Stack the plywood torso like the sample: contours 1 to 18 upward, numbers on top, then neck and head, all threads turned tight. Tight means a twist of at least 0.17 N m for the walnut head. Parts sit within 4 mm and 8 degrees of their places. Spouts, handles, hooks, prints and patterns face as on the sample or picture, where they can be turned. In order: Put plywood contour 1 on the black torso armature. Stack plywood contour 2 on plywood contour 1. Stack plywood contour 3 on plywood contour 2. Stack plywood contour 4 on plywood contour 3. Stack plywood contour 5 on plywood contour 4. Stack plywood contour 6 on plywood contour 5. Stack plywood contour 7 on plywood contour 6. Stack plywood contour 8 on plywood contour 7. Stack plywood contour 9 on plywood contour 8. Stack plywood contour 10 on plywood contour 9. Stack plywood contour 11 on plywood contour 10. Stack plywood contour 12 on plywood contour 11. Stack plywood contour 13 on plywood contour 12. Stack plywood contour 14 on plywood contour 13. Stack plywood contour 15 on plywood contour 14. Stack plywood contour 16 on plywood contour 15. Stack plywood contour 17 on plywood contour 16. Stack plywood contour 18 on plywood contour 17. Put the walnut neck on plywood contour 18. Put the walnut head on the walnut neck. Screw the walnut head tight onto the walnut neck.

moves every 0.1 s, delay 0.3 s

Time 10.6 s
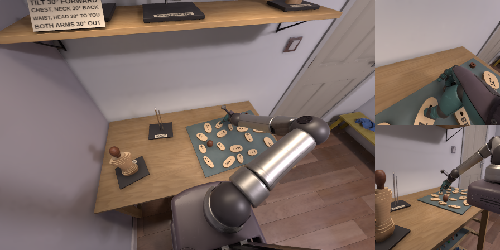C552 R569696413463589526559501581049t518500624i515585626m506544573r490540565l479539559e602595314

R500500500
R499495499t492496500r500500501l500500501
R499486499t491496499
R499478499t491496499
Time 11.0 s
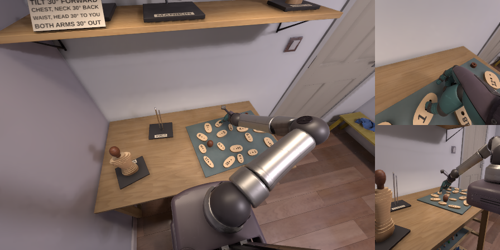C552 R569696413462589526559501581038t520511625i515584625m506543574r490540565l479539559e603596314

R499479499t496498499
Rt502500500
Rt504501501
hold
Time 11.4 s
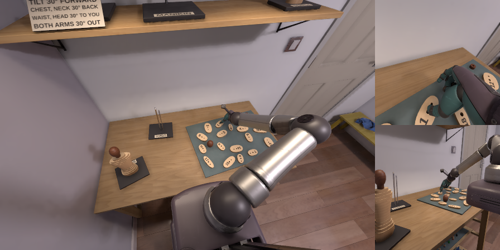C552 R568692413463589527559500581042t511507624i515585625m506544574r490540566l479539559e601591313

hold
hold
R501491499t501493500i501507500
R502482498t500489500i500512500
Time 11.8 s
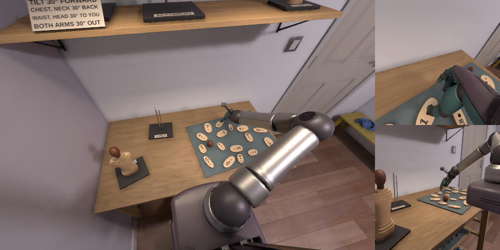C552 R568690413463589527559500581042t514508625i515585625m506544574r490540566l479539560e601589313

R507473494
R511470490i500505500e494470486
R515475488
R514485488
